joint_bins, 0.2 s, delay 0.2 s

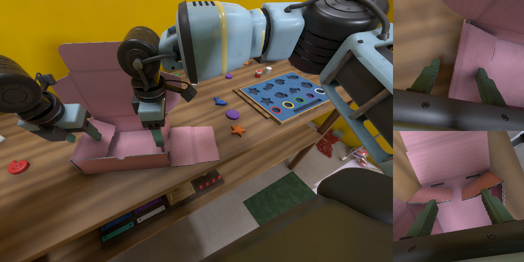R joints 139 20 -103 93 -76 82 -1, 526 -62 78, 1 0 -100, -95 32 -1, 71. L joints 134 33 -99 96 86 -74 45, 598 135 68, 27 -9 -96, -32 -95 0, 60. Torso joints 306. Base. Head -24 48. Camera 216 -32 405, 61 -27 -74, -41 -91 0

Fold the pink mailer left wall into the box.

127 128 127 128 127 127 128 166 124 131 122 131 118 139 132 93 130 128 128 128 128 128
